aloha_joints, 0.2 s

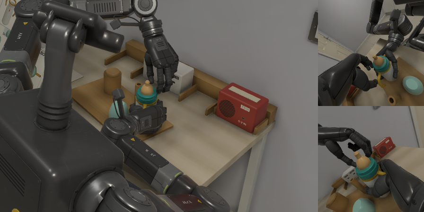R joints 65 -4 -86 102 -19 -86 154, 480 217 77, 53 79 -30, 84 -54 5, 38, tips 12 18 124, 21 71 125, 4 72 125, -12 79 122, -28 81 109. L joints 113 51 -93 86 131 -80 -65, 505 204 144, 2 -1 -100, 17 99 -1, 37, tips 15 -20 124, 23 -73 125, 6 -73 125, -10 -40 66, -21 -39 60. Torso joints 179. Base. Camera -353 -722 957, 56 59 -57, 76 -65 7
[1.969, 0.882, -1.629, 1.499, 2.289, -1.392, -1.142, 0.39, 0.015, -0.020, 0.124, 0.023, -0.073, 0.125, 0.006, -0.073, 0.125, -0.010, -0.040, 0.066, -0.021, -0.039, 0.060, 1.139, -0.062, -1.505, 1.787, -0.340, -1.495, 2.684, 0.40, 0.012, 0.018, 0.124, 0.021, 0.071, 0.125, 0.004, 0.072, 0.125, -0.012, 0.079, 0.122, -0.028, 0.081, 0.109, 0.179, 0.000, 0.000, 0.000]

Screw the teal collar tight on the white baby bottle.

[1.955, 0.831, -1.617, 1.430, 2.313, -1.498, -1.280, 0.38, 0.015, -0.021, 0.124, 0.024, -0.073, 0.125, 0.006, -0.073, 0.125, -0.010, -0.040, 0.067, -0.021, -0.039, 0.060, 1.139, -0.059, -1.505, 1.787, -0.341, -1.490, 2.688, 0.25, 0.012, 0.023, 0.124, 0.021, 0.071, 0.125, 0.004, 0.069, 0.125, -0.012, 0.077, 0.122, -0.028, 0.080, 0.109, 0.179, 0.000, 0.000, 0.000]
